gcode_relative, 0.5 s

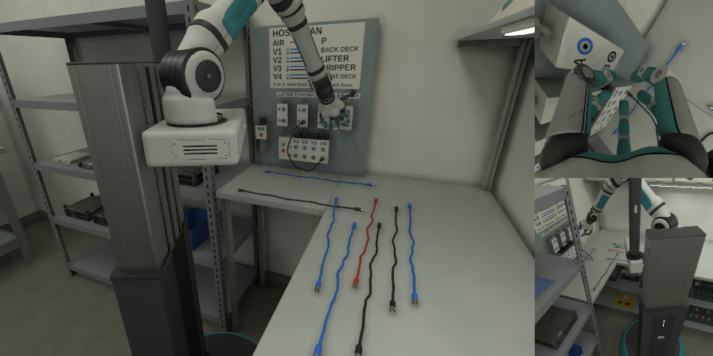R 538 532 274, 43 51 -75, -62 -44 -65, 45, tips 0 -30 147, 29 -9 146, 18 25 146, -18 25 147, -29 -9 147. Base. Camera 224 -713 530, 1 93 -37, 100 -2 -2

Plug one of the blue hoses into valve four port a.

G91 G1 X27.6 Y-12.9 Z-57.9 A-7.0 B4.0 C-19.3 S45.2
